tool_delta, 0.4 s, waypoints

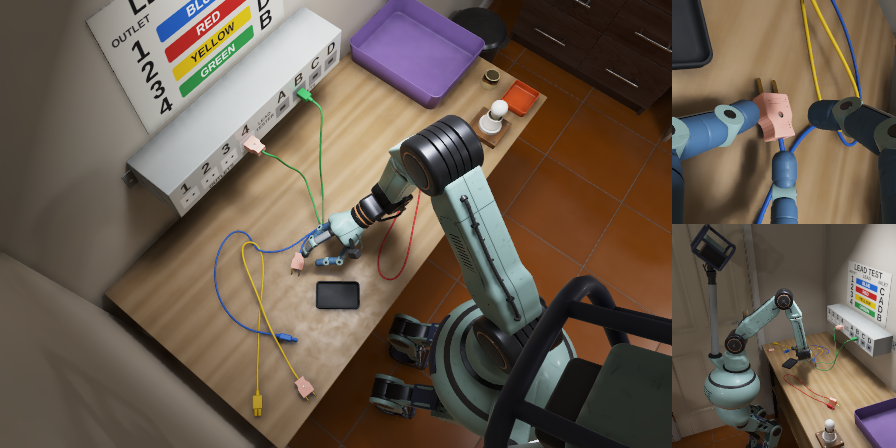R -7 1139 403, -72 58 -38, -66 -41 62, 37, tips 0 -27 146, 23 13 146, -23 13 146. Base. Camera 1978, 4 92 39, 100 -4 0

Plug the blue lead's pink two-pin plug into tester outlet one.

R497517504534508464511t500495500i505502500m495503500 B500500500
